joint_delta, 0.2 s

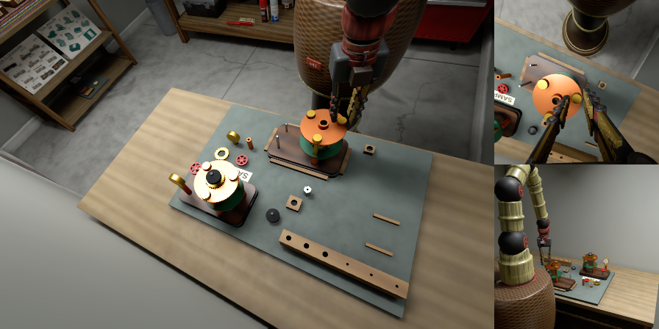R joints -34 4 44 109 0 23 -13, 376 233 193, 0 0 -100, -73 68 0, 29. Torso joints 401. Base. Camera 753 421 668, -22 -47 -85, -72 67 -19

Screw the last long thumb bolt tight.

R500502500500499498236500 B500500500
